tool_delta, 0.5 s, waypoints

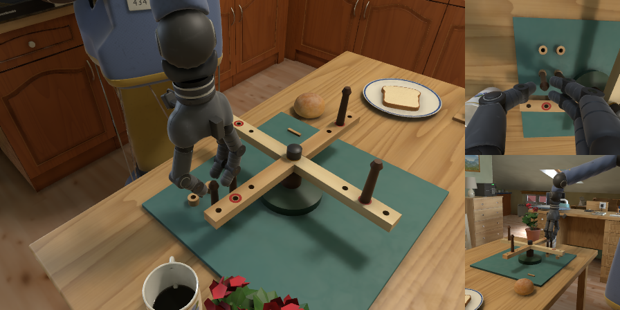R -50 445 450, 6 100 1, 73 -5 68, 23, tips 0 -23 176, 15 22 178, -15 22 178. Camera 577, -1 65 76, 100 2 0

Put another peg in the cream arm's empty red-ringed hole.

R501498530500500500501t500500500i500500500m500501500
